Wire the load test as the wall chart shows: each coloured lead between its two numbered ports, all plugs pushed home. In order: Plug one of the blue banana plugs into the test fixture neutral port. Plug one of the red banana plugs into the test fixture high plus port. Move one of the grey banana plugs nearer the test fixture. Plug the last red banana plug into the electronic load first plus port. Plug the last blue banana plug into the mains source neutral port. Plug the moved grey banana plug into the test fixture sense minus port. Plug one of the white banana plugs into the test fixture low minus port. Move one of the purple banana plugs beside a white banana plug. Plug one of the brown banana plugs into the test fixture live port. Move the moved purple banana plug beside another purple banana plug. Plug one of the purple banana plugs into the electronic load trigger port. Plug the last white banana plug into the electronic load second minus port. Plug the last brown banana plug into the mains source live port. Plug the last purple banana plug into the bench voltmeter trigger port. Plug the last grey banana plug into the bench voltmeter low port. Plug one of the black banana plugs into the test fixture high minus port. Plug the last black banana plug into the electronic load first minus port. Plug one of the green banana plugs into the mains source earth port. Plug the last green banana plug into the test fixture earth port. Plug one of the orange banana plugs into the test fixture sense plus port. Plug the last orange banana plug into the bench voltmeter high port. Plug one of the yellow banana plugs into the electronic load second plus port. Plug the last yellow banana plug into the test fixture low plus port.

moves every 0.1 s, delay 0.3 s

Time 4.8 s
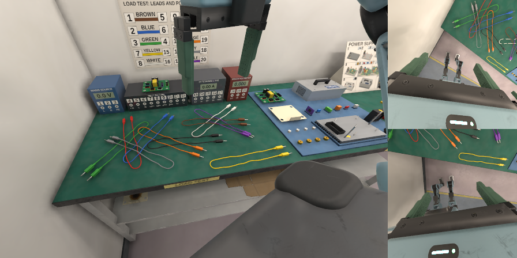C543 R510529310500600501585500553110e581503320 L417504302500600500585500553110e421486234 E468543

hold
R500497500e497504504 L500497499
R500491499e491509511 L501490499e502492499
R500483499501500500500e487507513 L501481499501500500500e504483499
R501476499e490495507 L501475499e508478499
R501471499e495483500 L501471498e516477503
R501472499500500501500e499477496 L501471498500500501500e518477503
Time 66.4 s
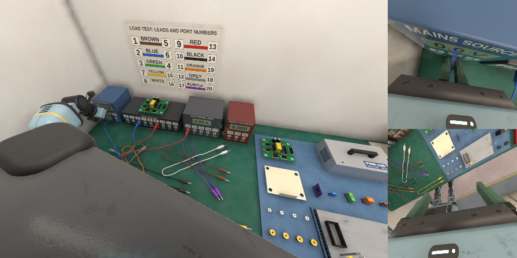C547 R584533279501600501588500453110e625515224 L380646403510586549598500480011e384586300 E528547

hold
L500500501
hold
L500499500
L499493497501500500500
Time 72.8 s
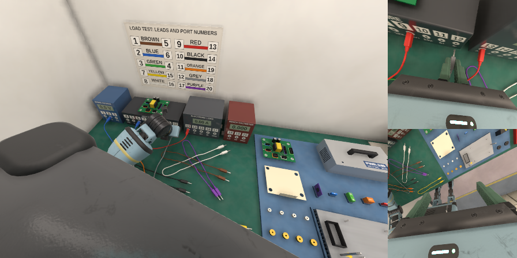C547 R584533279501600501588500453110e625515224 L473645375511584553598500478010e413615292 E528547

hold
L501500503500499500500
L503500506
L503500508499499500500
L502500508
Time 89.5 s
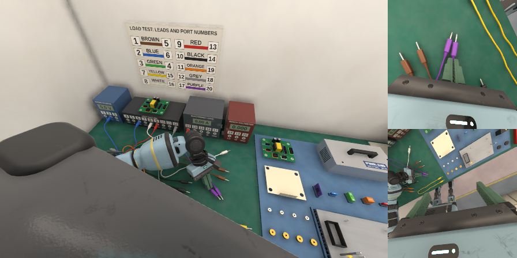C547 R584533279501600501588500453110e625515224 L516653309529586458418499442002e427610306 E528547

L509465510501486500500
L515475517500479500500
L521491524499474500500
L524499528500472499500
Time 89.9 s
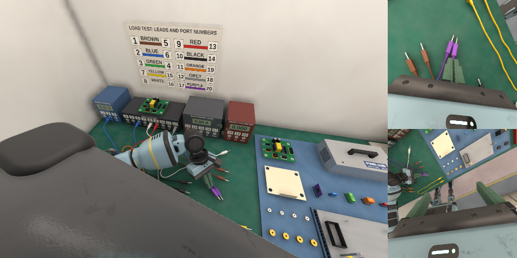C547 R584533279501600501588500453110e625515224 L517648309531587461422500438002e426609306 E528547

L524499529501471499500
L523500529500471500500
L522500529500471500500
L521501528501472499500
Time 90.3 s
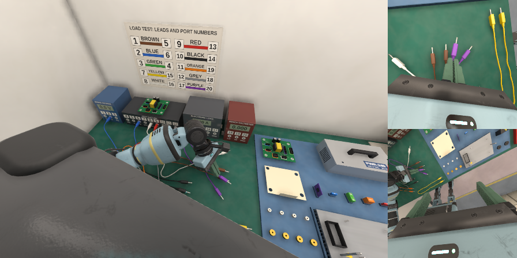C547 R584533279501600501588500453110e625515224 L525642319543587474448500414002e430610307 E528547

L519505525501475499500
L512516517501482500500
L506525509501489500500
L502526503500494500500
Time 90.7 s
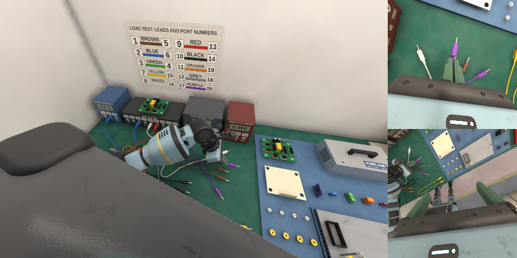C547 R584533279501600501588500453110e625515224 L534642331550587494489500401002e437612305 E528547

L500520501500496500500
L499511500
hold
hold
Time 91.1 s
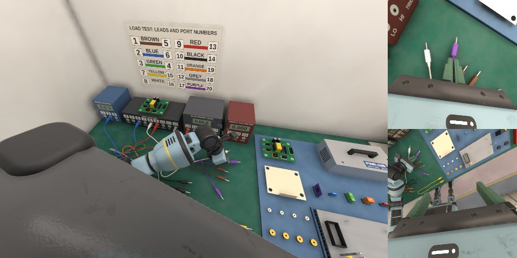C547 R584533279501600501588500453110e625515224 L538651336550587504509500400002e441615301 E528547

hold
hold
hold
hold
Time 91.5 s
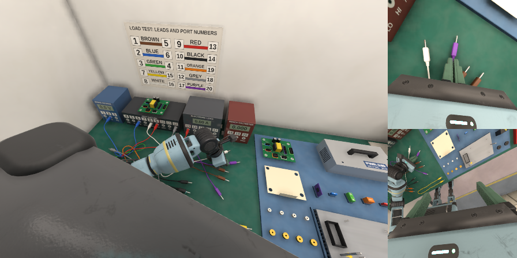C547 R584533279501600501588500453110e625515224 L538653336550586505510500400002e441615301 E528547

L500493500500500500512
L500482500
L500465499500501500500
L499457495500504500505
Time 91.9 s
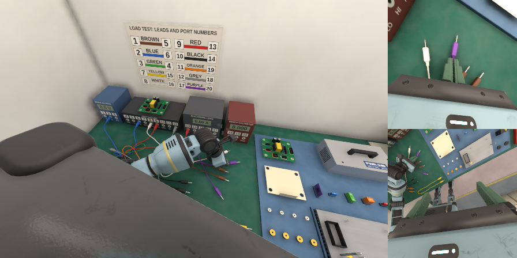C547 R584533279501600501588500453110e625515224 L538653336550587505510500400002e441615301 E528547

L494473484500514500500e495495507
L488496473499524501503
L485509468499528501500
L486510470500526500500
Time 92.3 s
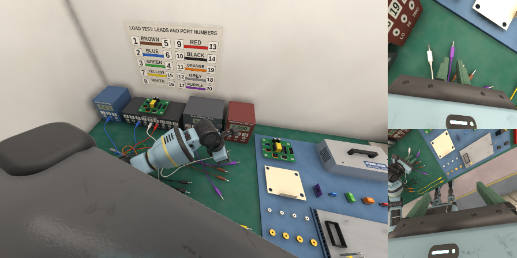C547 R584533279501600501588500453110e625515224 L538640335550586504507500400019e441613304 E528547

L489509476500521500500
L492506483499515500500
L497505491499508500500
L501505496500502500503
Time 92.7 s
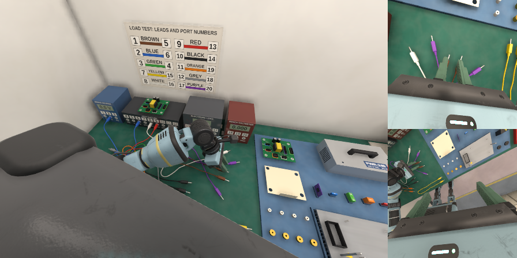C547 R584533279501600501588500453110e625515224 L532641323548587486471500404022e435612305 E528547

L503503499500500500500
hold
hold
hold
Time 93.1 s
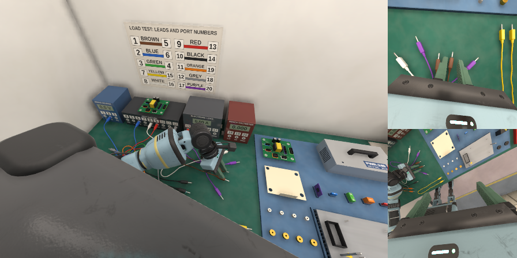C547 R584533279501600501588500453110e625515224 L530643318546587479458500409025e434612305 E528547

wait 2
L499504500
L499509500500499500500
L498515500
L498519500500499500500
L499519500
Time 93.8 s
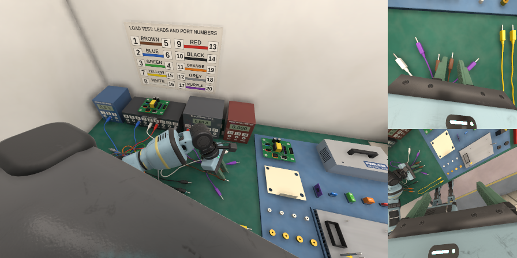C547 R584533279501600501588500453110e625515224 L531644318546586479458500409025e434612305 E528547

L500516500
L500510500
L500506500
hold
